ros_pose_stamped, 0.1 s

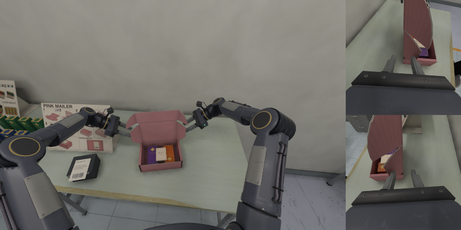R 607 -159 175, 3 78 -63, 100 -1 3, 42. L 609 163 175, 2 -78 -63, -100 0 -3, 42. Base. Camera 58 -11 757, 75 -10 -66, -13 -99 0
right_pose: {position: {x: 0.6066, y: -0.1590, z: 0.1745}, orientation: {x: -0.637, y: -0.640, z: -0.315, w: 0.292}}
right_gripper: {position: 0.0424}
left_pose: {position: {x: 0.6087, y: 0.1631, z: 0.1751}, orientation: {x: 0.633, y: -0.643, z: 0.316, w: 0.295}}
left_gripper: {position: 0.0419}
base: {forward: 0.0000, left: 0.0000, turn_left: 0.000}

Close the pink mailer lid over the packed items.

right_pose: {position: {x: 0.6003, y: -0.1408, z: 0.1746}, orientation: {x: -0.636, y: -0.641, z: -0.311, w: 0.297}}
left_pose: {position: {x: 0.6020, y: 0.1461, z: 0.1752}, orientation: {x: 0.635, y: -0.642, z: 0.309, w: 0.299}}
base: {forward: 0.0001, left: 0.0001, turn_left: 0.000}
